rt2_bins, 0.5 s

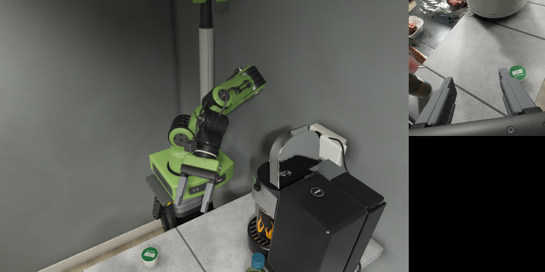R 412 -177 1310, 47 -59 -66, -78 -63 0, 61. Camera 922 -434 1897, -72 42 -55, 51 86 -1

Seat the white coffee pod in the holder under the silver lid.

0 104 67 63 131 127 65 90
